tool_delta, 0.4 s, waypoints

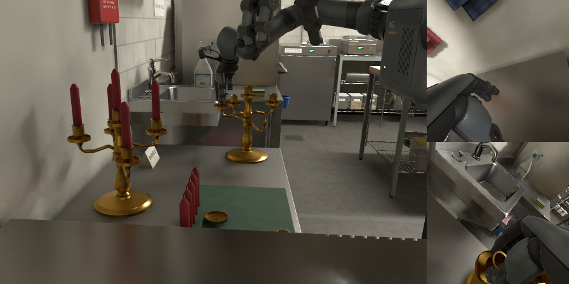R 29 253 1330, -1 100 -2, -6 2 100, 20, tips 18 28 123, 25 64 124, 6 66 124, -13 42 57. L 93 19 538, 0 100 0, 86 0 51, 96, tips 17 13 122, 29 -106 123, 6 -107 125, -18 -107 121. Base. Camera 1280, 0 30 95, 100 -1 0

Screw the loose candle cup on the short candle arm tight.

R498501499499501564485t500514496i499493498m500492497r500500501 L500501499 B500500500
